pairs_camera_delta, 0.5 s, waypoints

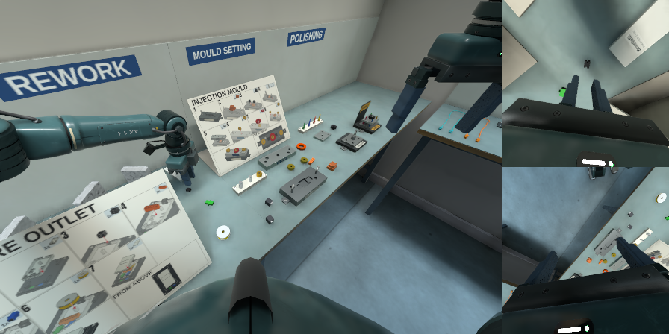R 299 -72 306, 0 73 68, -100 0 0, 110. L -209 39 626, 0 73 68, 11 -68 73, 25. Base. Head 0 43. Camera 524, 0 -73 -68

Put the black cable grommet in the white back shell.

R: position x=+0 y=+0 z=+0 | L: position x=-19 y=+36 z=+35 rotation rx=+0.1 ry=-1.1 rz=-0.5 | base forward=+0 left=+0 turn_left=+0.0
